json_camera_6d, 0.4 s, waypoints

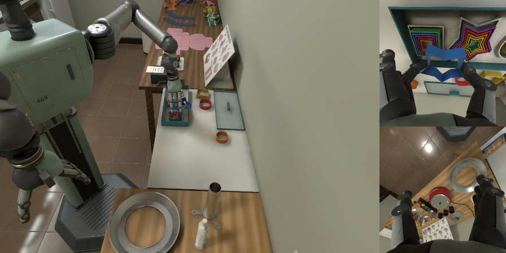R -336 169 574, -5 71 70, 62 -53 58, 126, tips 0 -75 145, 23 74 147, 0 74 147, -23 74 147. L -61 -136 1270, 15 75 65, 8 -66 75, 65, tips 0 45 145, 23 -94 136, 0 -38 146, -23 -94 136. Base. Camera 896, 5 -71 -70
{"right": {"position": [-0.336, 0.169, 0.574], "rotation": [-0.787, -0.462, 0.409, 0.615, -0.533, 0.581], "gripper": 0.126, "thumb": [0.000, -0.075, 0.145], "index": [0.023, 0.074, 0.147], "middle": [0.000, 0.074, 0.147], "ring": [-0.023, 0.074, 0.147]}, "left": {"position": [-0.061, -0.136, 1.270], "rotation": [-0.986, 0.061, 0.154, 0.076, -0.662, 0.745], "gripper": 0.065, "thumb": [0.000, 0.045, 0.145], "index": [0.023, -0.094, 0.136], "middle": [0.000, -0.038, 0.146], "ring": [-0.023, -0.094, 0.136]}, "base": [0.000, 0.000, 0.000]}

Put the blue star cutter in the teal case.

{"right": {"position": [-0.336, 0.170, 0.573], "rotation": [-0.787, -0.461, 0.410, 0.615, -0.534, 0.581], "gripper": 0.126, "thumb": [0.000, -0.075, 0.145], "index": [0.023, 0.074, 0.147], "middle": [0.000, 0.074, 0.147], "ring": [-0.023, 0.074, 0.147]}, "left": {"position": [-0.093, -0.178, 1.318], "rotation": [-0.988, 0.094, 0.122, 0.027, -0.670, 0.741], "gripper": 0.050, "thumb": [0.000, 0.043, 0.146], "index": [0.023, -0.093, 0.137], "middle": [0.000, -0.033, 0.146], "ring": [-0.023, -0.093, 0.137]}, "base": [0.000, 0.000, -0.001]}
